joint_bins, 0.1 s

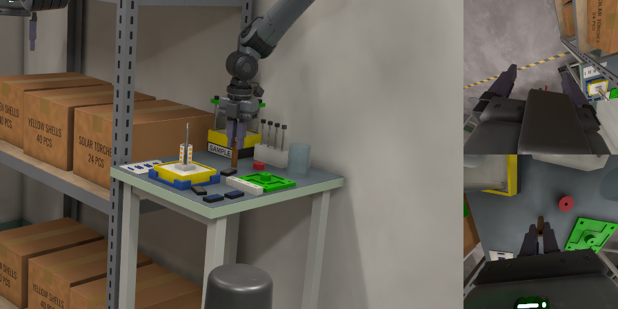R joints 21 41 -71 72 -39 -32 -45, 312 -298 847, 0 0 -100, -63 -78 0, 15. L joints -3 -9 18 107 -34 -103 15, 392 279 1072, 0 0 -100, 0 -100 0, 94. Torso joints 736. Base. Camera -1610 219 1339, 93 -25 -25, -24 -97 8

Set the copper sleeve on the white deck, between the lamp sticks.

128 134 127 145 122 121 130 24 128 128 128 128 128 128 128 255 128 128 128 128
